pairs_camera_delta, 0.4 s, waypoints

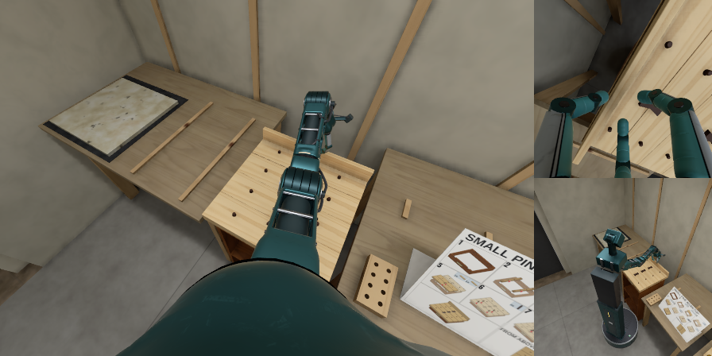R 183 -126 838, 4 55 83, -49 74 -46, 50, tips 0 -33 152, 29 17 153, -28 16 152. Base. Camera 798, 0 -58 -82

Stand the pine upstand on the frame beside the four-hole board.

position x=-8 y=+2 z=-42 rotation rx=+0.0 ry=+0.6 rz=+2.2 grip=+30 thumb thumb_x=+0 thumb_y=-17 thumb_z=+0 index index_x=+14 index_y=+9 index_z=+0 middle middle_x=-15 middle_y=+9 middle_z=+0 | base forward=+0 left=+0 turn_left=+0.0
